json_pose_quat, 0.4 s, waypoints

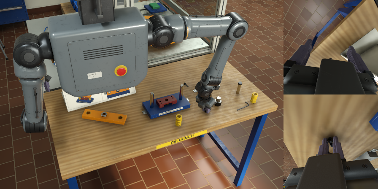R 115 -578 17, 18 -30 -94, 86 50 1, 15. L 379 300 132, 0 0 -100, 63 -77 0, 94. Base. Camera -938 119 1144, 73 -22 -64, -29 -96 0
{"right": {"position": [0.115, -0.578, 0.017], "rotation": [0.154, 0.491, 0.853, -0.086], "gripper": 0.015}, "left": {"position": [0.379, 0.300, 0.132], "rotation": [0.001, 0.942, 0.337, -0.002], "gripper": 0.094}, "base": [0.000, 0.000, 0.000]}

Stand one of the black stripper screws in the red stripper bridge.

{"right": {"position": [0.115, -0.577, 0.028], "rotation": [0.148, 0.498, 0.850, -0.085], "gripper": 0.000}}
